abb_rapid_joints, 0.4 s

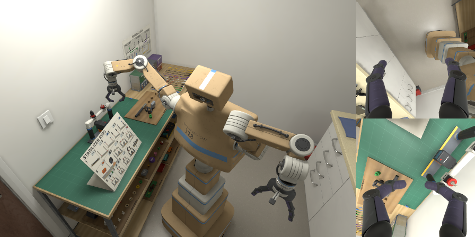R joints 7 125 -40 72 -70 43 104, 155 -714 257, 1 0 -100, 78 -62 1, 36, tips 0 -27 130, 0 26 131. L joints 143 -13 80 115 83 55 -110, 219 456 385, 0 0 -100, 0 -100 0, 126, tips 0 75 146, 0 -74 147. Torso joints 525. Base. Camera 766 464 1164, -56 -52 -65, -68 73 1
T_ROB_R: MoveAbsJ [7.2,125.3,-39.8,71.8,-70.4,43.1,103.5], vmax, fine, tool0;
T_ROB_R: g_MoveTo 36.0;
T_ROB_R: Set_thumb [0.0,-26.8,130.0];
T_ROB_R: Set_index [0.0,25.9,130.6];
T_ROB_L: MoveAbsJ [143.2,-12.8,79.8,114.9,83.5,54.8,-110.2], vmax, fine, tool0;
T_ROB_L: g_MoveTo 126.1;
T_ROB_L: Set_thumb [0.0,74.5,146.0];
T_ROB_L: Set_index [0.0,-74.1,146.5];
Set_torso [525.3];
Set_base [0.0,0.0,0.0];

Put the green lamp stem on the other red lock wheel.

T_ROB_R: MoveAbsJ [5.0,124.7,-38.8,70.6,-70.0,43.6,103.6], vmax, fine, tool0;
T_ROB_R: g_MoveTo 36.2;
T_ROB_R: Set_thumb [0.0,-26.9,130.1];
T_ROB_R: Set_index [0.0,25.9,130.5];
T_ROB_L: MoveAbsJ [143.0,-13.4,80.8,114.4,83.9,54.6,-108.5], vmax, fine, tool0;
Set_base [-88.9,47.3,0.0];
